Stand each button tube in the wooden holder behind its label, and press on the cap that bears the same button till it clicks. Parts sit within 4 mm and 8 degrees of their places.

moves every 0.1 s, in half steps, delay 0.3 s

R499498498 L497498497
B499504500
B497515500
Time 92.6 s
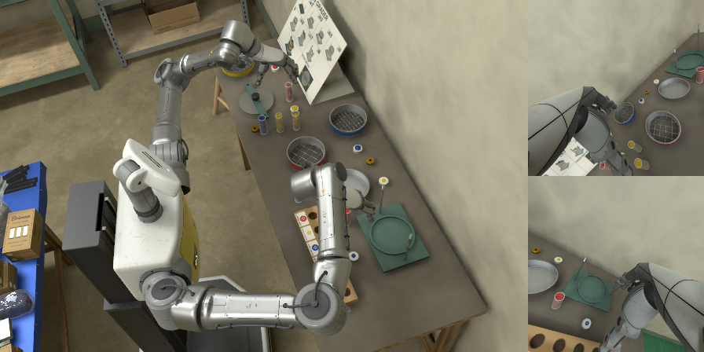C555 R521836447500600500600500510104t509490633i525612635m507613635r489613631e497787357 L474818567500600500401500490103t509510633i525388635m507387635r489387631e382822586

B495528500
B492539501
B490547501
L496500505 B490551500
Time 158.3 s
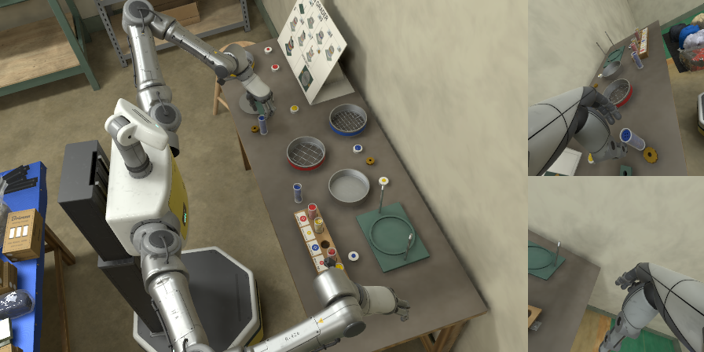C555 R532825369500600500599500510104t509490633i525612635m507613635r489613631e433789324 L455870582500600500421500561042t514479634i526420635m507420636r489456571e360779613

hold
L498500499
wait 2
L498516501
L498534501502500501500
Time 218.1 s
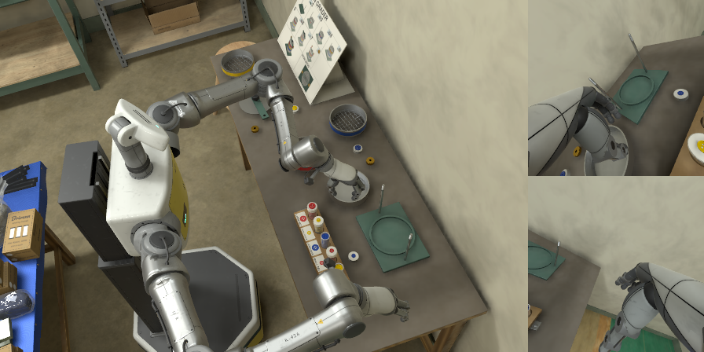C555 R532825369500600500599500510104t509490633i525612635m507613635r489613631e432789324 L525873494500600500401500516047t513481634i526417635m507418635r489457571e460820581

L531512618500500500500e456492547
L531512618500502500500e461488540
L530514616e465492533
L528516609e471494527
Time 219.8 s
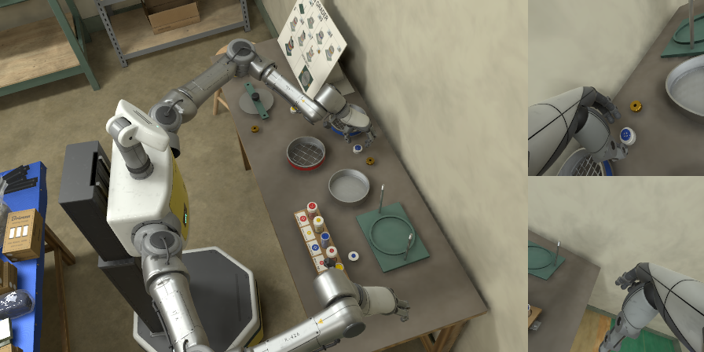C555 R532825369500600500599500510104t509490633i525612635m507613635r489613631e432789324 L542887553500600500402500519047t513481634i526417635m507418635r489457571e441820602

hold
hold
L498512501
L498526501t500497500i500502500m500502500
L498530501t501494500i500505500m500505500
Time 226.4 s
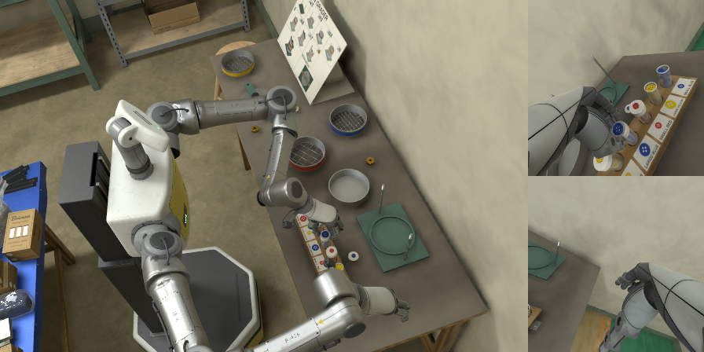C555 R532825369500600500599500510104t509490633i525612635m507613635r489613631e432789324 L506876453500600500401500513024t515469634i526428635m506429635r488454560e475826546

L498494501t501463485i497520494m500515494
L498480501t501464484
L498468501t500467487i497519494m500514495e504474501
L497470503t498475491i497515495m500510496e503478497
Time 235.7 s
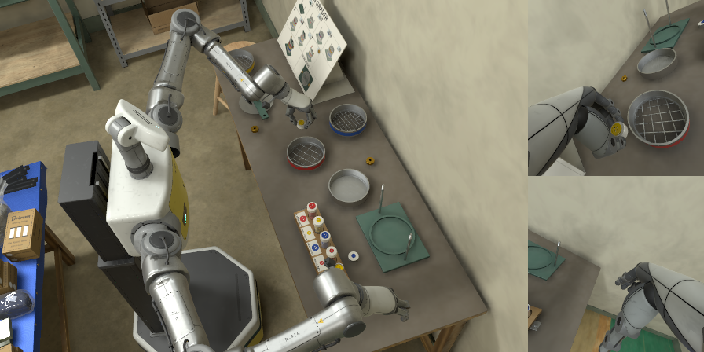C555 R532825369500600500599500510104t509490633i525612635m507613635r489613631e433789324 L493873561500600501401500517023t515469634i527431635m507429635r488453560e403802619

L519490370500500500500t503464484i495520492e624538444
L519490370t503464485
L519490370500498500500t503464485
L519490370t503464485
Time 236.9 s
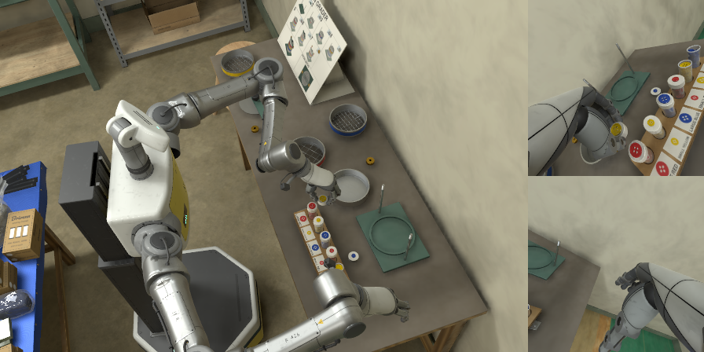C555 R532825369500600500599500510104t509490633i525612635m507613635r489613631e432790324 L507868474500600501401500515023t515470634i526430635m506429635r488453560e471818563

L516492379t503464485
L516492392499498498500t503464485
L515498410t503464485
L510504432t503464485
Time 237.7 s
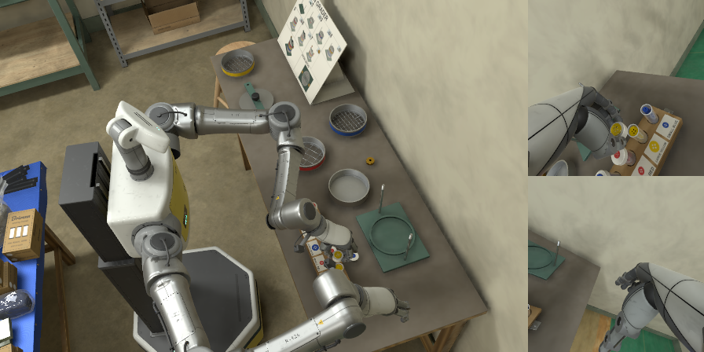C555 R532825369500600500599500510104t509490633i525612635m507613635r489613631e433790324 L514866426499600501401499514023t515470634i526430635m506429635r488453560e478818518

Lt502464485
Lt502464485
Lt502464485
Lt502464485
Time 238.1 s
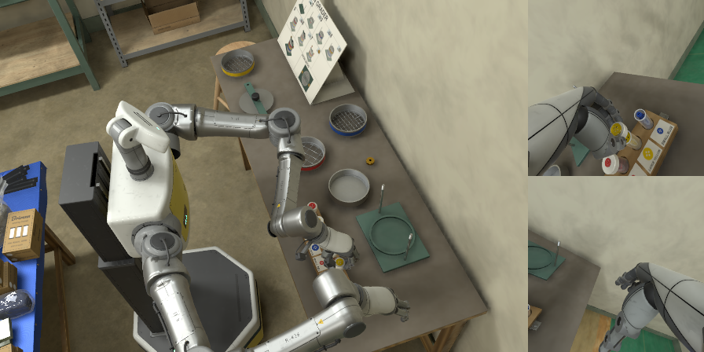C555 R532825369500600500599500510104t509490633i525612635m507613635r489613631e433790324 L515868424500600501401500514023t515470634i526430635m506429635r488453560e478818517

L498498506t502464485
Lt502464485
Lt502464485
Lt502464485
Lt502464485
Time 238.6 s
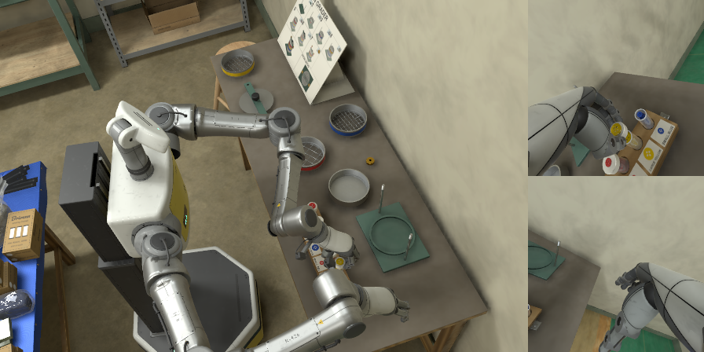C555 R532825369500600500599500510104t509490633i525612635m507613635r489613631e433790324 L515868424500600500401500514023t515470634i526430635m506429635r488453560e478819518

Re502494499 Lt502464485
L496508501t501464485
L493522502t501464485
L493526502t501464485
L498520501t501464485
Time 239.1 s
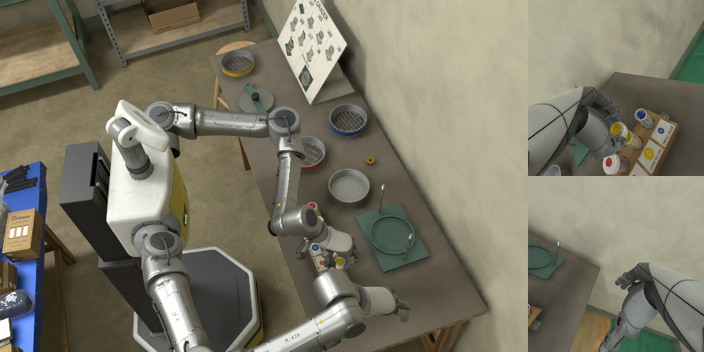C555 R532824369500600500599500510104t509490633i525612635m507613635r489613631e432788324 L515868424500600500401500514023t515470634i526430635m506429635r488453560e478818517

L498518501t501464485
L498516501t501464485
L497518503t501464485
L497520503t501464485
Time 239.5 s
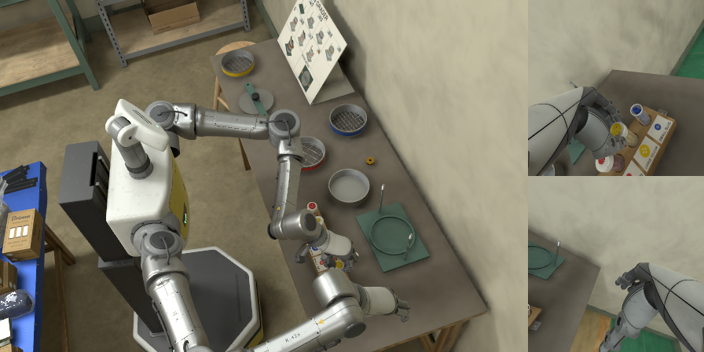C555 R532825369500600500599500510104t509490633i525612635m507613635r489613631e432789324 L514874424500600500401500514023t515470634i526430635m506429635r488453560e478822517

L498516501t501464485
L498514501t501464485
L498502501t501464485i497520493
L498488501t501464485
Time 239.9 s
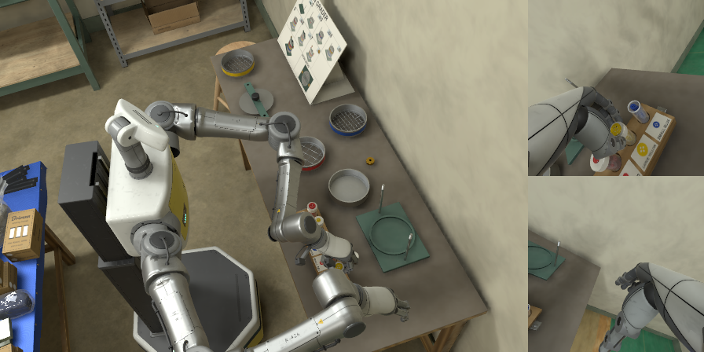C555 R532824369500600500599500510104t509490633i525612635m507613635r489613631e432789324 L514877424500600500401500514023t515470634i526430635m506429634r488453560e477824517

L498476501t501464485
L495466503t501464485e503476497
L495474503t500464485
Lt500464485
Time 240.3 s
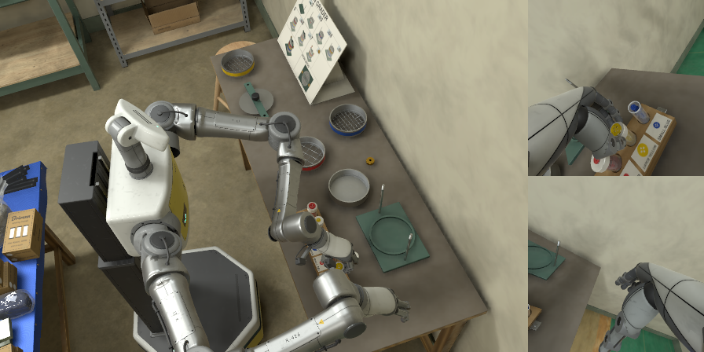C555 R532825369500600500599500510104t509490633i525612635m507613635r489613631e433789324 L514875424500600500401500514023t515470634i526430635m506429635r488453560e477823517

Lt500464485
Lt500464485
Lt500464485
L497506503t500464485
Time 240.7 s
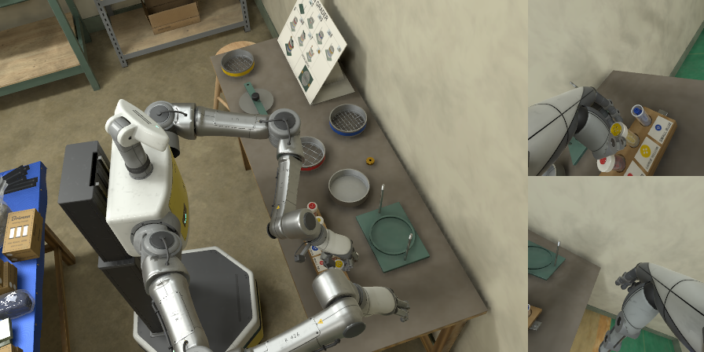C555 R532825369500600500599500510104t509490633i525612635m507613635r489613631e432789324 L514872424500600500401500514023t515470634i526430635m506429635r488453560e478820518

L497516503t500464485
L498520501t500464485
L498516501t499469489i497518494m500515494
L498508501t499486497i499508498m500506498
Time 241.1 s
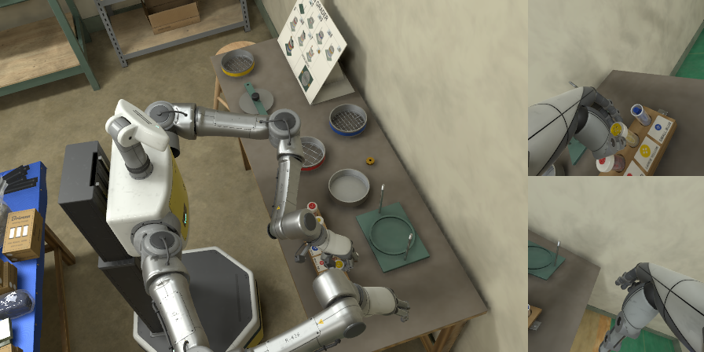C555 R532825369500600500599500510104t509490633i525612635m507613635r489613631e432789324 L514874424500600500401500514023t515470634i526430635m506429635r488453560e478822518

Lt500500499i500499500m499500500
Lt500500499m500499500
Li500499500m500499500
Lt500499500i500499500m500499500
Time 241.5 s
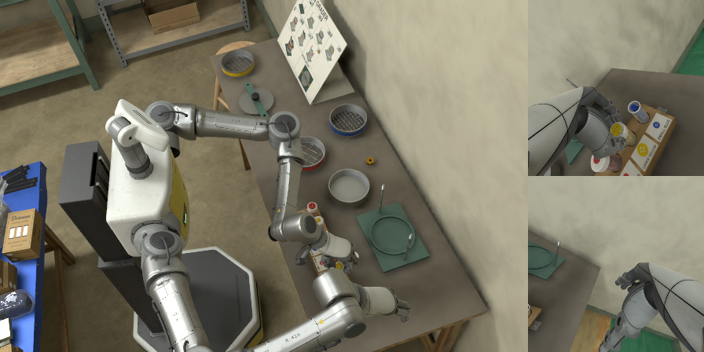C555 R532825369500600500599500510104t509490633i525612635m507613635r489613631e432789324 L514876424500600500401500514026t515471634i526430635m506429635r488453560e477823517

Lt500501500i500498500m500498500
Lt500503500i499496500m500496500
hold
L497486503500506500500t499505500i500495500m500495500r500502504
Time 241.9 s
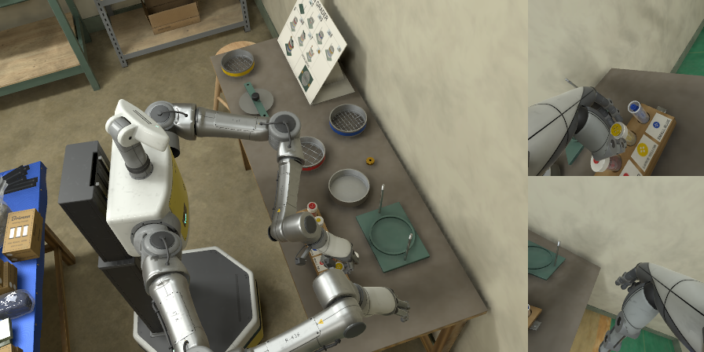C555 R532825369500600500599500510104t509490633i525612635m507613635r489613631e432789324 L514876424500600500401500514029t515473634i526427636m506426635r488453560e477823517

L499470504500514500500t499506500i500493500m500493500r500501505
L507454512500524500500r500501506
L514444523500530500500i500496500m501497500r501501506
L530462547498534499500t500502501
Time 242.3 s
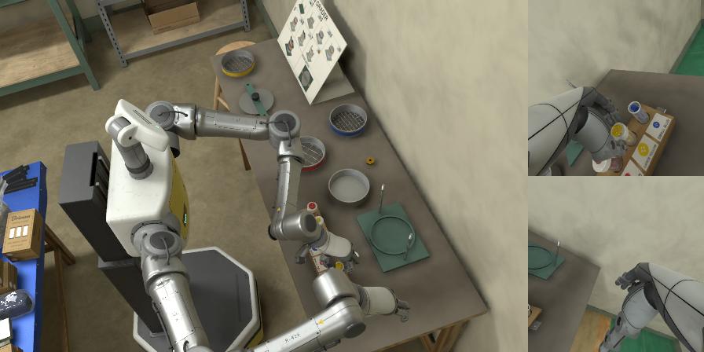C555 R532825369500600500599500510104t509490633i525612635m507613635r489613631e432789324 L514873424500600501402500519040t514478633i526421636m506420635r489455563e478821519

L546494568498536499500r500502504e498494583
L549534573499536502500e493516577
L542564561499536502500r500501502e490534562
L528574540498536499500e489542543
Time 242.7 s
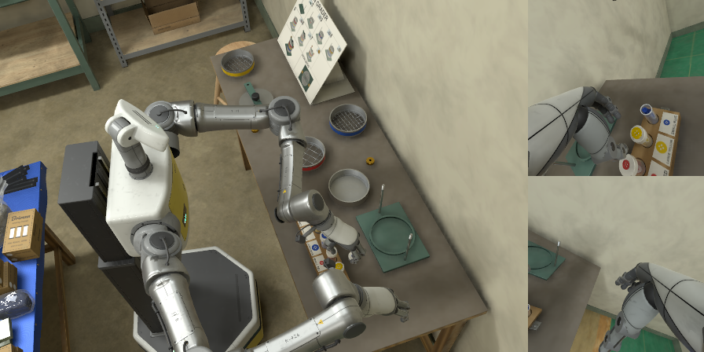C555 R532825369500600500599500510104t509490633i525612635m507613635r489613631e432789324 L521867433501600501410500543047t513481634i526418636m507417635r489456569e478817533

L514570523498536499500e494534521
L503556509498532499500
L500542506498528499500
L499522504498518499500
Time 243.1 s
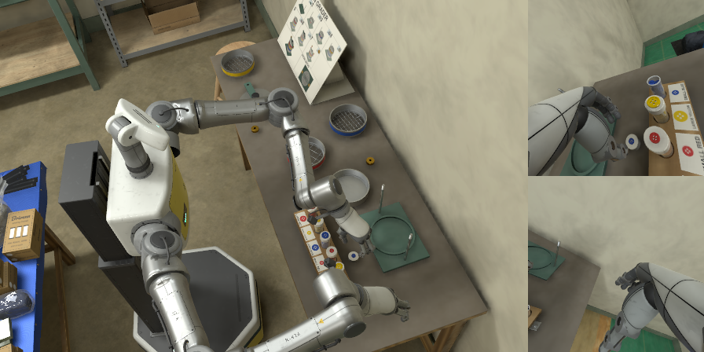C555 R532825369500600500599500510104t509490633i525612635m507613635r489613631e432789324 L528881443500600500425500566048t513482634i526418636m507417635r489457571e476824543

hold
hold
L496498501500500500500
hold
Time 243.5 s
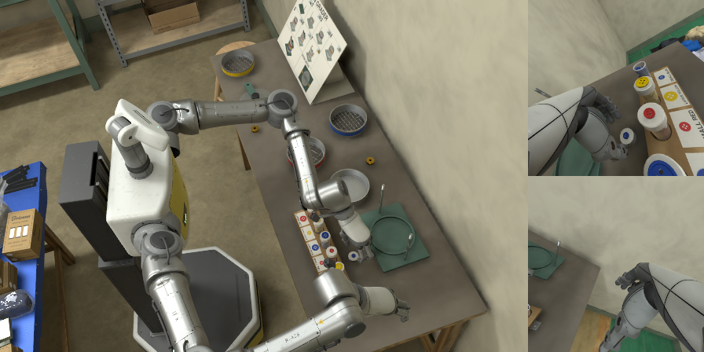C555 R532825369500600500599500510104t509490633i525612635m507613635r489613631e432789324 L528887443500600500435500576048t513482634i526418636m507417635r489457571e476826544

L495510503
L495524503502500501500t500498500i500502500m500501500
L495530503t501495500i500505500m500504500
L498530501t501491500i500508500m500508500
L498526501t502489500i500510500m500510500
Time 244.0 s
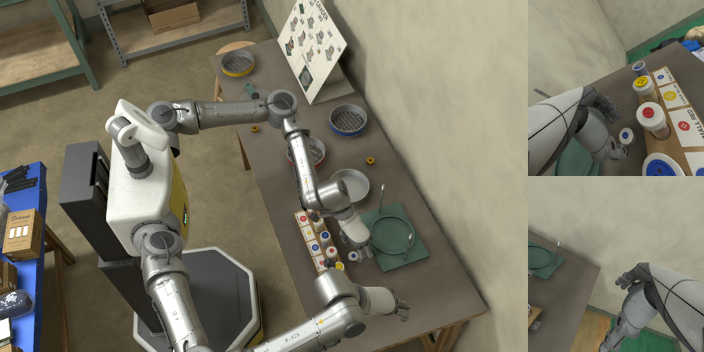C555 R532825369500600500599500510104t509490633i525612635m507613635r489613631e432789324 L528889443500600500435500576048t513482634i526418636m507417635r489457571e475828544

L497518503t502489500i500511500m500511500
L497508503t501496500i500506500m500505500
Lt500496499i499502499m500502499
Lt502480494i498508497m499508497r500499498
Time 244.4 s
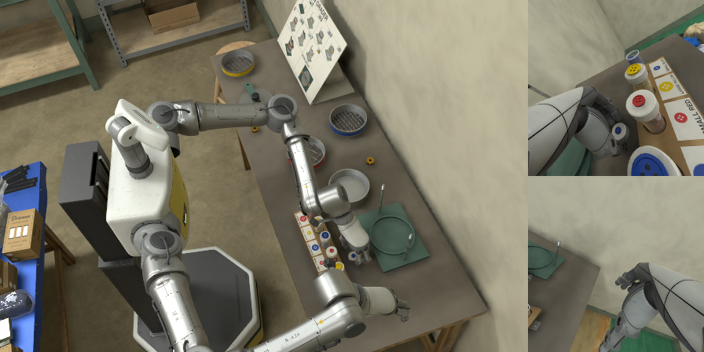C555 R532825369500600500599500510104t509490633i525612635m507613635r489613631e432789324 L527896443500600501435499576029t515472635i526427636m507426635r489457571e475832543

L498502501t504466487i498515495m499514494r500500497
Lt505461483i498518493m499518492r500500497
Lt504463484i498519493r500500497
Lt504463484i497520493m499519492r500500497
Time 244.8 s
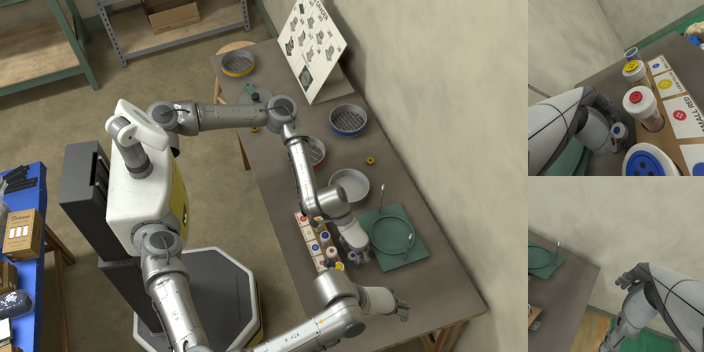C555 R532825369500600500599500510104t509490633i525612635m507613635r489613631e432789324 L527896443500600501435499576026t515471634i525429635m507428635r489456570e475832543

Lt504463484r500500497
Lt504463484r500500497
Lt504463484r500499497
L498494501t504463484r500499497
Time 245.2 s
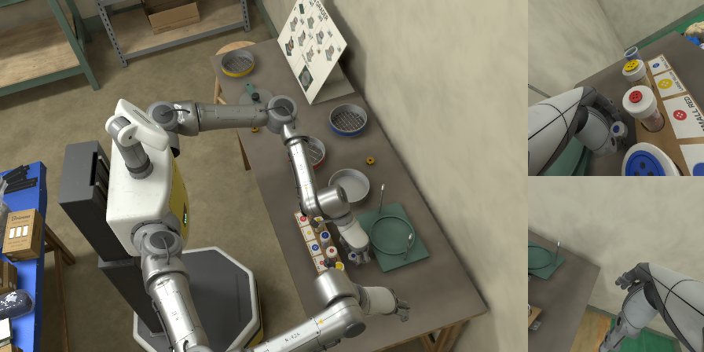C555 R532825369500600500599500510104t509490633i525612635m507613635r489613631e432789324 L527896443500600501435500576023t515469634i527430635m506428635r489456566e475832543

L498478501t504463484r500499497
L498460501500496500500t504463484i496520493r500499498
L498442501500488500500t504463484
L495428494500480500500t504463484r500498499e509458490
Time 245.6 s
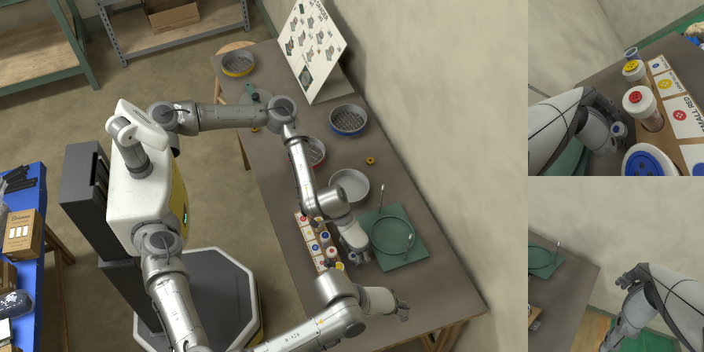C555 R532825369500600500599500510104t509490633i525612635m507613635r489613631e432789324 L527896443500600501435499576023t515469634i527430635m506428635r489456563e475831543

L492416479500474500500t504463484
L487414460500472500500t504463484
L481428440500470500500t503463484
L477444424501470498500t503463484
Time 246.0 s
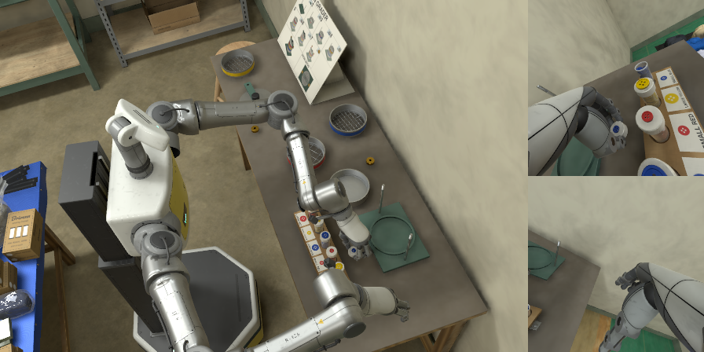C555 R532825369500600500599500510104t509490633i525612635m507613635r489613631e432789324 L527882442500600500427500568023t515469634i527430635m506428635r489454561e477823542

L474462413501470498500t503463484
L474478415500472500500t503463484e500482396
L477490426500472500500t503463484e494490402
L481496444501476498500t503463484e491502420
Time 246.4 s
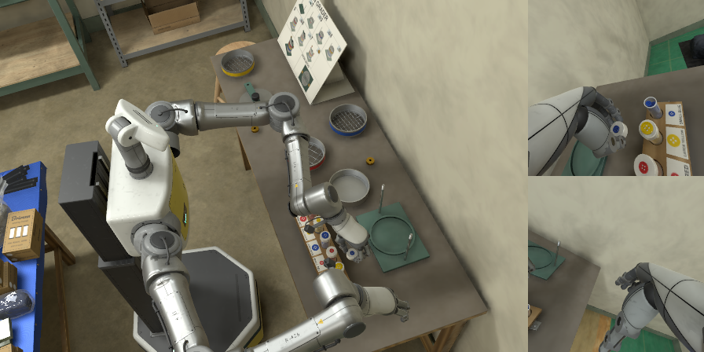C555 R532825369500600500599500510104t509490633i525612635m507613635r489613631e432789324 L523868428500600500413500550023t515469634i527430635m506428635r489453560e478817525

L486504462501486498500t503463484e491504447
L491510481501494498500t503463484
L496506493t503463484
L496500499t503463484
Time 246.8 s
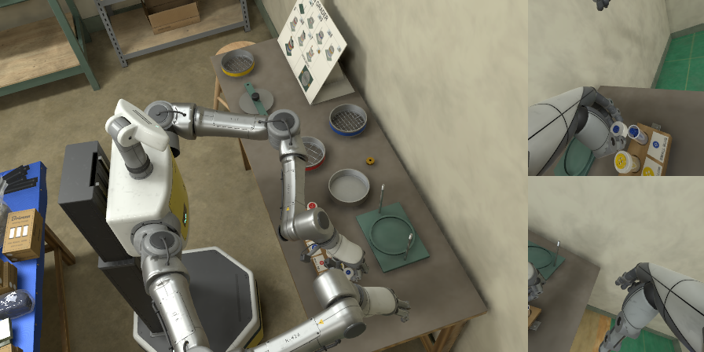C555 R532825369500600500599500510104t509490633i525612635m507613635r489613631e433789324 L519867413500600500405499532023t515469634i527430635m506428635r489453560e477816509

Lt503463484
Lt503463484
L497502503t503463484i496521493
L497514503t503463484
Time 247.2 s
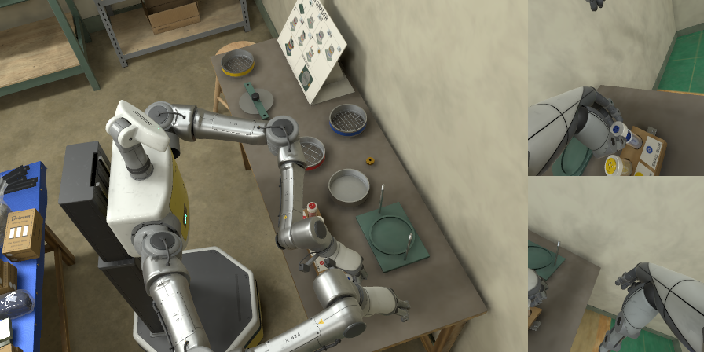C555 R532825369500600500599500510104t509490633i525612635m507613635r489613631e433789324 L519868411500600501405500531023t515469634i527430635m506428635r489453560e477816507

L495522503t503463484
L496522501t502463484
L498518501t502463484
L498516501t502463484
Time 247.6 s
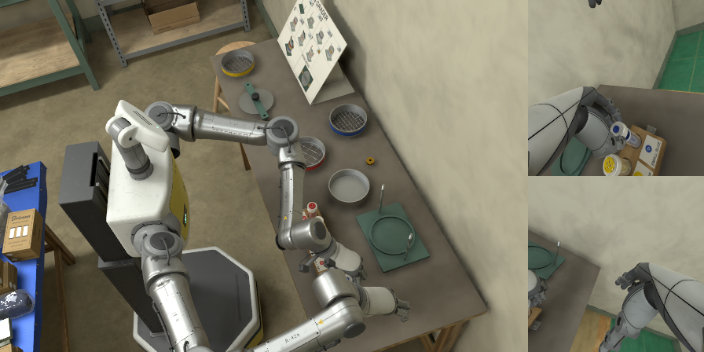C555 R532825369500600500599500510104t509490633i525612635m507613635r489613631e433789324 L518871411500600501405500531023t515469634i526430635m506428635r489453560e477818507

L498518501t502463484
L499520504t502463484
L499518504t502463484
L497516503t502463484
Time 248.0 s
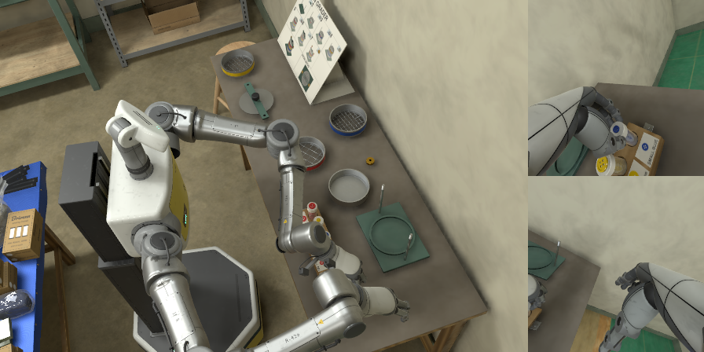C555 R532825369500600500599500510104t509490633i525612635m507613635r489613631e433789324 L518876411500600501405500531023t515469634i526430635m506428635r489453560e476821507

L498510501t502463484
L499496502t502463484
L499484502t502463484
L497472503t502463484
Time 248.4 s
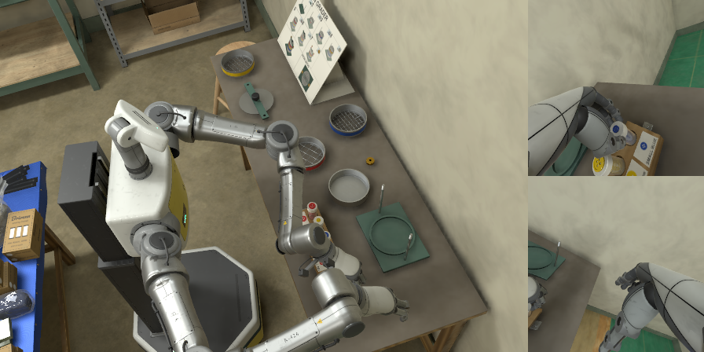C555 R531824369500600500599500510104t509490633i525612635m507613635r489613631e433789324 L518877411501600500405501531023t515469634i526430635m506428634r489453560e476822507

L495468503t502463484i496521492
L495480503t502463484
Lt501463484
Lt501463484m501518492
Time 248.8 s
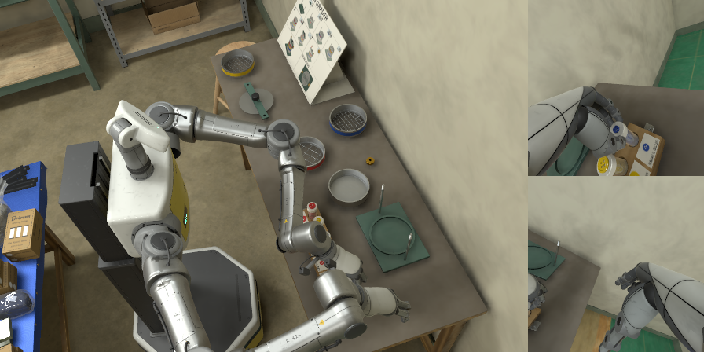C555 R532825369500600500599500510104t509490633i525612635m507613635r489613631e433789324 L518873411500600501405500531023t515469634i526430635m506428635r489453560e477820508

Lt501463484
L498502501t501463484
L498512501t501463484m499518493e498502493
L498518501t501463484
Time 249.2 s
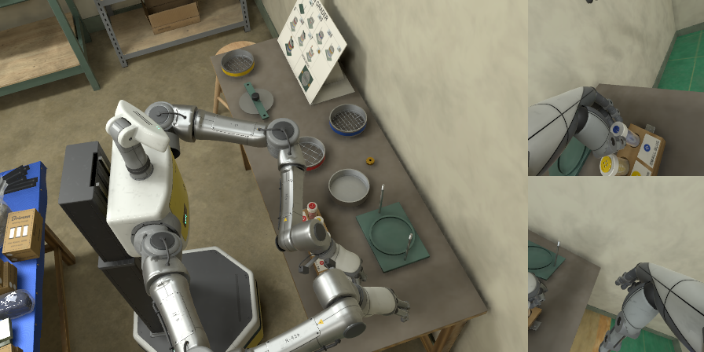C555 R532825369500600500599500510104t509490633i525612635m507613635r489613631e433789324 L518872411500600501405500531024t515469634i526430635m507428635r489453560e477820508

L497516503t501463484
L497512503t500477492i498513496m500511496
L498504501t500496499i500502499m500502499
L498500501t500501500i500499500m501500500
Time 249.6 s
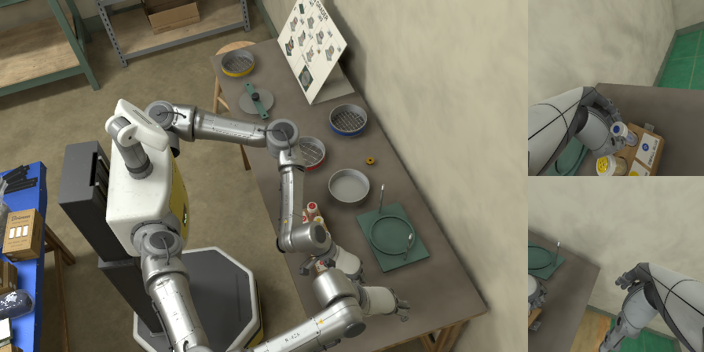C555 R532825369500600500599500510104t509490633i525612635m507613635r489613631e432789324 L518875411500600501405500531024t515469634i526430635m507428635r489453560e476821507

Lm500499500
Li499499500
Lt500500499i500499500m500499500
Lt500503500i500496500m500496500
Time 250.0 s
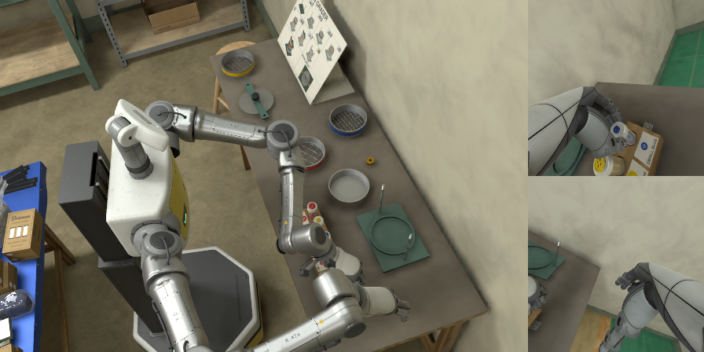C555 R532825369500600500599500510104t509490633i525612635m507613635r489613631e432789324 L518876411500600501405500531028t515472634i526428635m508427635r489453560e476821507

Li500496500m500496500
Li500497500
Li499500500m499500500r500502505
L498492501t499503500i500498500m499498500
L496478501t499506500i500494500m500494500r500501506
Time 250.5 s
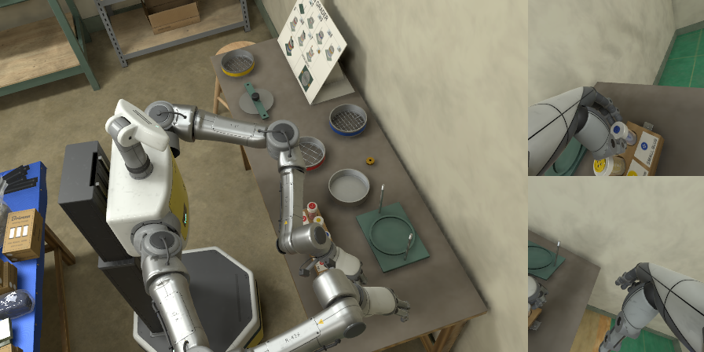C555 R532825369500600500599500510104t509490633i525612635m507613635r489613631e432789324 L518876411500600501405500531034t514474634i526424635m508423635r489453560e476821507

L495462503t499509500i500491500m500491500r500501506
L491446502t498510500i500490500m500490500r500501505
L484432497m500494500r500501504
L473418494i500496500e501450490
